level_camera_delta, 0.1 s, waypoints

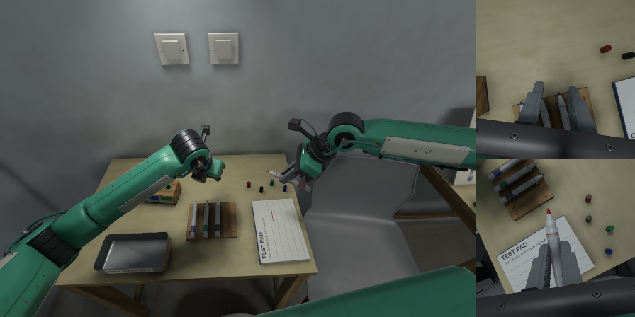R 134 476 385, -50 86 8, 29 8 95, 13. L -85 532 433, 13 92 36, 94 0 -34, 30. Base. Head -11 46. Camera 1416, 0 72 69, 100 0 0

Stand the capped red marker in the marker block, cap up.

R503470516508484517487 L573529519499505500500 B500500500 E498500
